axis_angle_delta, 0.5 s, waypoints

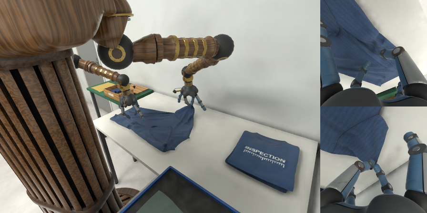R 705 -414 98, 13 -7 -99, 89 -44 14, 0, tips 0 -8 180, 115 0 177, 0 11 180, -127 0 173. L 481 -5 92, 4 -3 -100, -90 44 -5, 36, tips 0 28 179, 146 0 157, 0 -28 179, -146 0 158. Base. Camera -422 -579 694, 83 31 -47, 31 -95 -8

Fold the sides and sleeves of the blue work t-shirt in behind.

right position: -6.0 3.1 6.1; rotation: -0.05 1.00 -0.01 0.2; thumb: 0.0 2.7 -1.9; index: 0.1 0.0 0.0; middle: 0.0 -3.7 -2.7; ring: -0.3 0.0 -0.2
left position: 3.9 2.0 1.5; rotation: 0.83 -0.29 0.48 0.1; gripper: 3.7; thumb: 0.0 0.0 -0.1; index: 0.0 0.0 0.0; middle: 0.0 -0.1 0.0; ring: 0.0 0.0 0.1
base: 0.0 0.0 0.0
